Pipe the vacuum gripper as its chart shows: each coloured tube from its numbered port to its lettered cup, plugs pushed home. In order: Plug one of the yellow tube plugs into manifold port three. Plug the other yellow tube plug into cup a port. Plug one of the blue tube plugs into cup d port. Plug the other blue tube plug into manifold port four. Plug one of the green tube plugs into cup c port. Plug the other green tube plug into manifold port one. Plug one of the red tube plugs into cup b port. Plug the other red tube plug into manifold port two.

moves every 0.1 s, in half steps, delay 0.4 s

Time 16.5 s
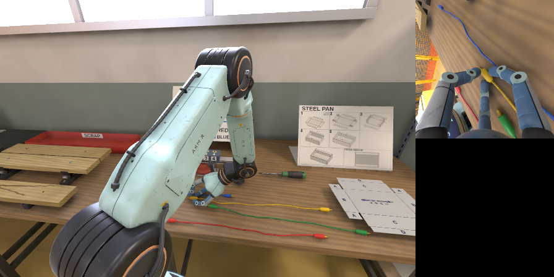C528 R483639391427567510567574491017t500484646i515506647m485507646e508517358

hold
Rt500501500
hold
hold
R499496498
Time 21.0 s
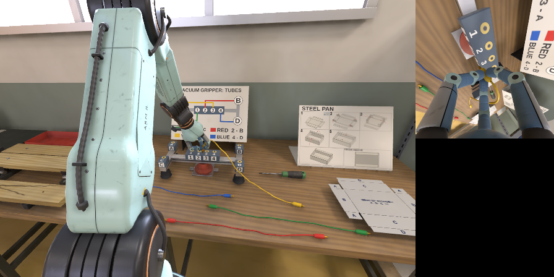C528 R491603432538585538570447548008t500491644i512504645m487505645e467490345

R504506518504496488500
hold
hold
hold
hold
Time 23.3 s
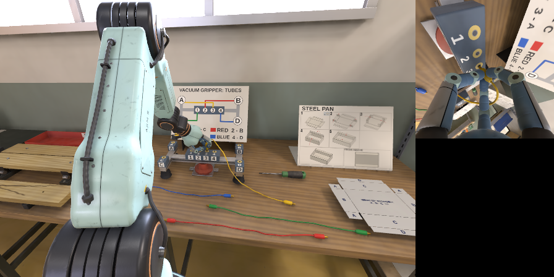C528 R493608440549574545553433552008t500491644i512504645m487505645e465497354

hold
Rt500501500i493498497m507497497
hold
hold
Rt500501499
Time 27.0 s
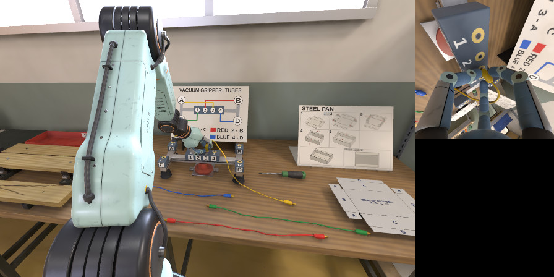C528 R493610439550574546552433552022t500483645i518509646m482509646e465497355

R504492501485502518500
R506490504478502524500
R506490506477502526500
R506492506475502527500
R504492507476500529500
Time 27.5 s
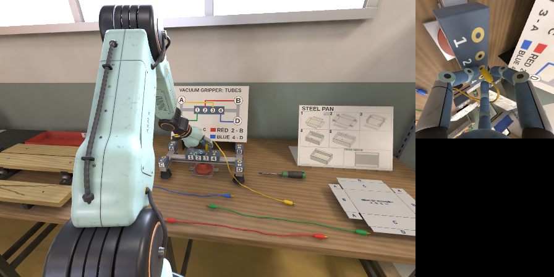C528 R494609439546579541557439555026t500479646i518510646m482511647e466497354

R504494507476500529500
R506494506476502529500
R506496506474502530500
R504496507475500527500
R504498505480500521500
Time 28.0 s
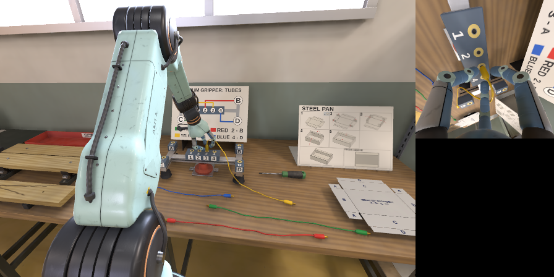C528 R495608440524595522569468565026t500479646i518510646m482511646e473499356

hold
R500500500
R499500498501500502500
R500500500
hold
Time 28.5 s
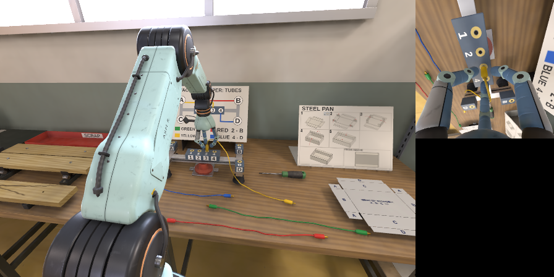C528 R495607441504600503573495568026t500479646i518510646m482511646e478506362

hold
hold
hold
hold
hold
hold
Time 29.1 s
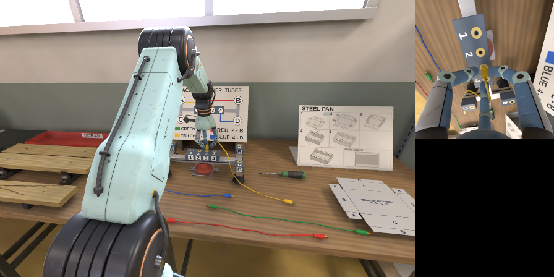C528 R495607441503600504573495568026t500479646i518510646m482511646e479506362

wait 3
R501504497499500498500
R501508496t500504500i496498500m504498500
R501506496
Rt500504500i496498500m504498500
Rt500504500i496498500m504497500
Rt500504500i496498500m504497500
Rt500504500i498499500m504497500
Rt500504501i501500500m505498500
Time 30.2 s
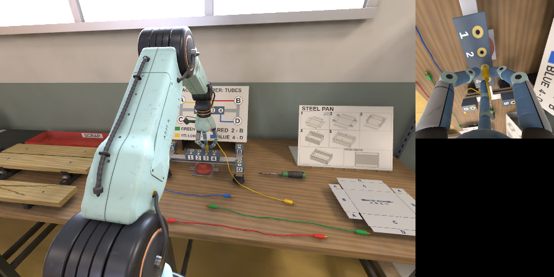C528 R495608440504600503573495568019t500483646i515508647m485509647e479506362

Rt500504500m501500499
Rt500512494i482490490m517491490
Rt500522486i469482478m529483478
Rt500524484i467481475m531482475
R500500500
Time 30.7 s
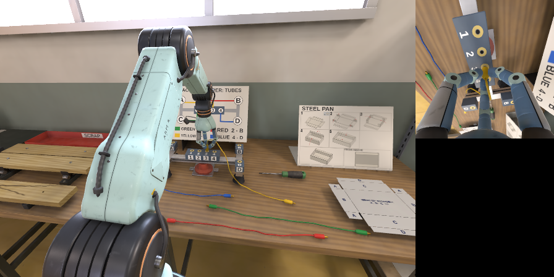C528 R495608440504600503573495568012t500488647i514508647m489507647e479506362

Rt500523484i467482474m531483475
R500502500t500524484i466481473m531483474
Rt500524483i466481472m532482473
R500504500t500525483i465480471m532482472
R498506501t500526481i463479468m534481469
R498508501t500528479i462478465m536480466
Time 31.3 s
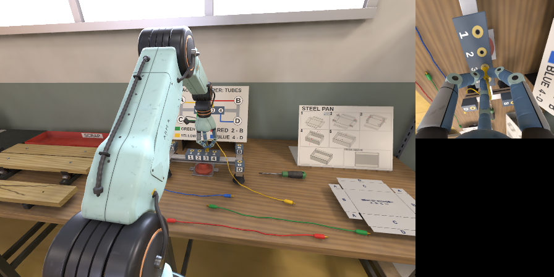C528 R495608440504600504573495568007t500490646i512507646m491505646e479506362

R498512501t500530477i460477461m538479462
R500516500
R499520498
R499522498
R500526500
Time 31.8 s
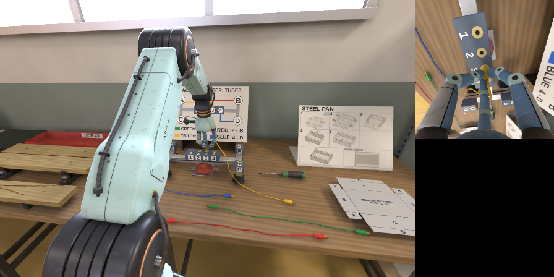C528 R495608440504600504573494568006t500491645i512507646m491505646e478507362

hold
R500516500
R500508500
R500500500i460477462m537479463
R500498500t500520485i468482474m529484475
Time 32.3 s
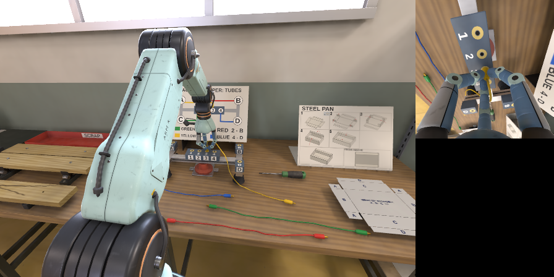C528 R495610440504600504573494568006t500492645i512507646m491505645e479507362

R500498500t500502496i488493492m509496493
R500496500t500489501i505503499m493505500
Rt500487502i507505500m490508501
R500494500t500488503i508505501m490508502
R500494500t500495501i505503501
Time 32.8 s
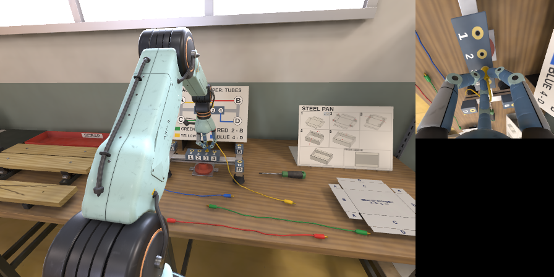C528 R495610440504600504573494568007t500490645i512507646m490504646e478507362

Ri502501500m498501500
Rt500501500
Rt500501500i499500500
Rm501500500
hold
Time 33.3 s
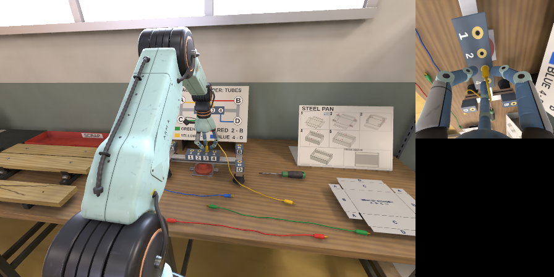C528 R495609440504600504573495568030t500477647i520511646m480512647e478507362

hold
R500492500
R500482500
R500470500
R500460500
R502446499494490500500
R504434499487480498500
R507430496484472497500
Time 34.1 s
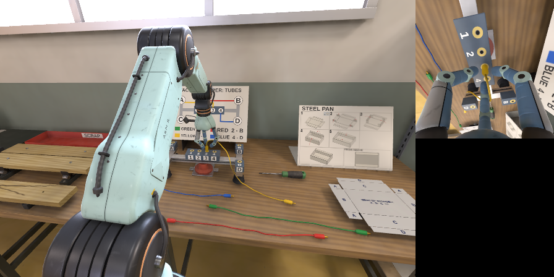C528 R495605440504600504573494568028t500478647i519511646m481511646e478505361

R512430492482468497500
R522436484480468498500
R532442477480468496500
R543456469482468495500
R550472460480468498500
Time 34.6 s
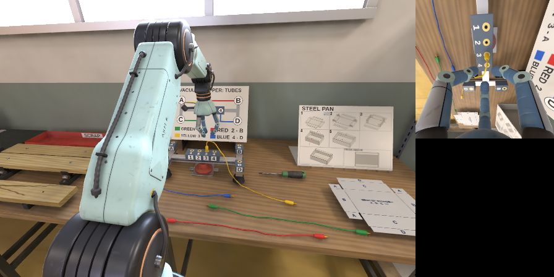C528 R496587439506600494559501581028t500478647i519511646m481511646e478504360

R555492457480468498500
R557508456482468495500
R555520457482468495500
R551526458480468496500
R550530460480468496500
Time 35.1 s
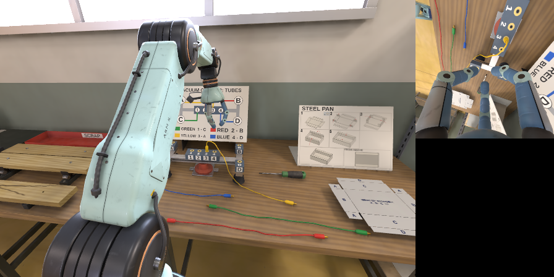C528 R509578429513597480532515593028t500478647i519511646m481511646e481503358

R550534460482468497500
R550540460482468497500
R546540462482468495500
R544542462482468495500
R545544464482468497500
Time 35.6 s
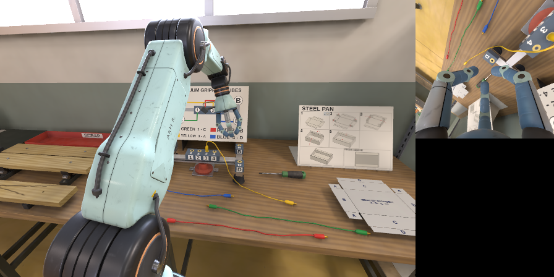C528 R523585418524592469504531595028t500478647i519511646m481511646e485503357

R545546464482468497500
R545548464482468495500
R543548465482466495500
R543550465482466497500
R541550465482468497500
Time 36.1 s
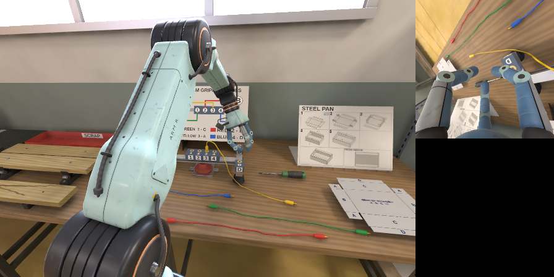C528 R537596407536585463477547585028t500478647i519511646m481511646e488504357

R541550465482468495500
R539552466482468495500
R541552465482468497500
R542552467482468497500
R540552468482468497500
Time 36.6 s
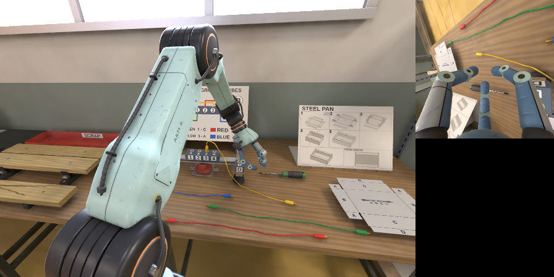C528 R549610398551577462456561566028t500478647i519511646m481511646e491507359

R536552469484468497500
R533546472486470496500
R529540478489478497500
R525530486493486498500
R515516493
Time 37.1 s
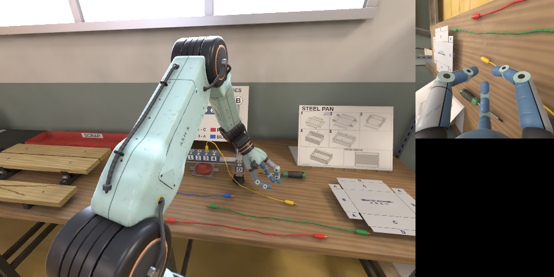C528 R560624389563570467442571539028t500478647i519511646m481511646e497512361

R503506497
R498500501500500500500
hold
R500500500
hold
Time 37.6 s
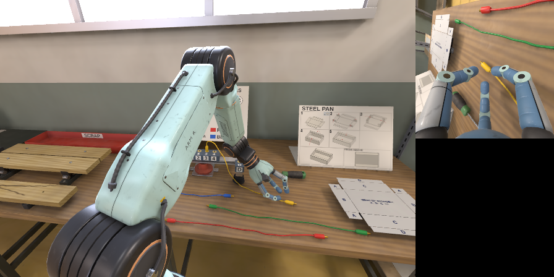C528 R566630386568567470439574527028t500478647i519511646m481511646e500516362

R504502499500498500500
R522514495500492500500
R539526489500488500500
R534530489500490500500
R519526494
R511520496
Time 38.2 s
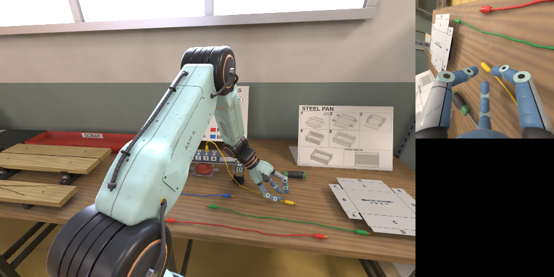C528 R568631386569567472438574525028t500478647i519511646m481511646e501517362

R509514497
R506508498
R502502499
hold
hold
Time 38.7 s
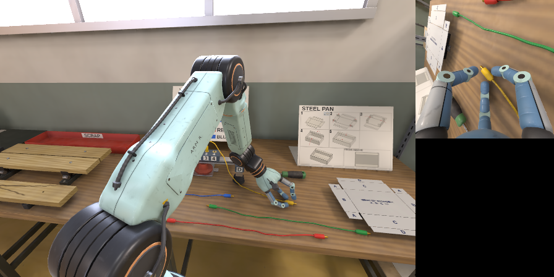C528 R574638384570567475437574523028t500478647i519511646m481511646e506521362

Ri501501501m499501501
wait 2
R500504500
R502506499
R502506499i501502501m499502501
hold
Rm499503501
Ri502504501m499504501
hold
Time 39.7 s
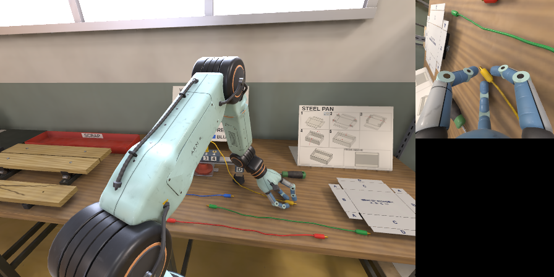C528 R574638384570567475437574523027t500478647i519509646m481509646e506521363

hold
R504500499498502501500i502505502m499505502
R506496500498504501500t500505500i497501501m503501501
R504500501i496499500m504499500
R500506500t500505500i495497500m505496500
R498508501m502498500
R496508501t500504499i495497498m505497498
R498506501t500506497i492496496m508496496
hold
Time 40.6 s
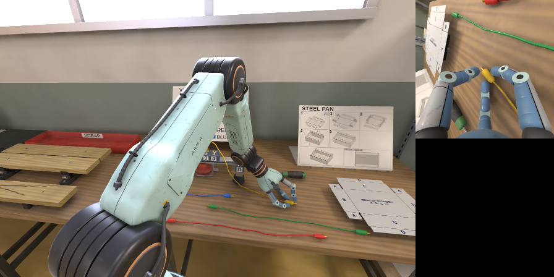C528 R574638384570567473437574523021t500482647i516510647m484510647e506522363

Rt500504498i493498497m507498497
hold
hold
Rt500501500
hold
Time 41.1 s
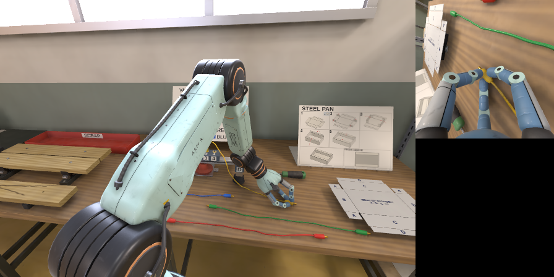C528 R574639384570567473437574523010t500489644i513505645m487505645e506523363

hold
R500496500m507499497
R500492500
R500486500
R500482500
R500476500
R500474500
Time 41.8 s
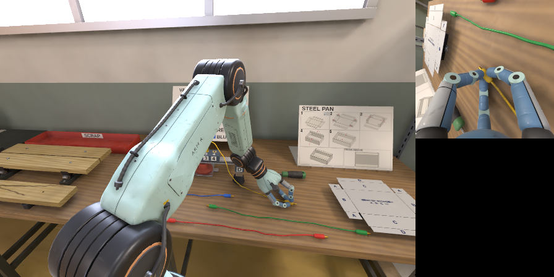C528 R574639384570567473437574523009t500490644i513505645m487505645e506522363

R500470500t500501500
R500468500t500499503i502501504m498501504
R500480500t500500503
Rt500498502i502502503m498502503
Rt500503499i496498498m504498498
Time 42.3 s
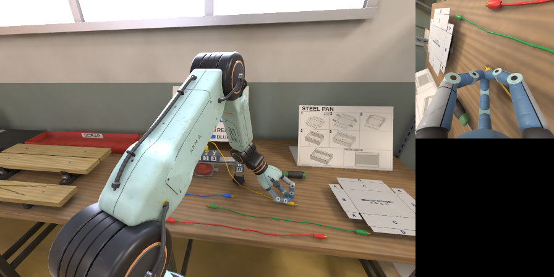C528 R574633384570567474437574523002t500490644i508504643m493504643e505517361

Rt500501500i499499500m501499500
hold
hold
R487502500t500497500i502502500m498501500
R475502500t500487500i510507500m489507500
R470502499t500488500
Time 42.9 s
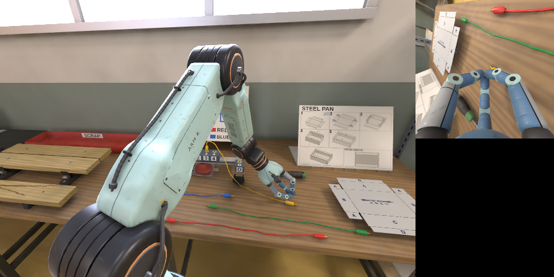C528 R574629384570567473437574523003t500491647i508504647m492504646e504515360

R472502499
R483502499i504502500m496502500
R494502500
hold
hold
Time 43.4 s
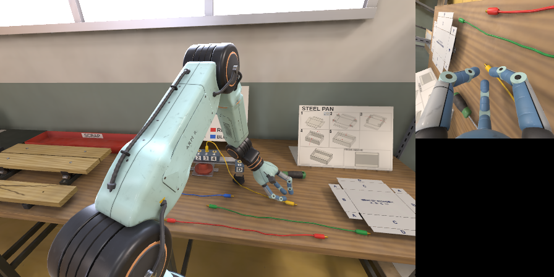C528 R568630384570567474437575523026t500479647i517510647m482510647e501514360

hold
R517516501502504499500
R532532502
R529534499
R520526496
R511520496
R507516496
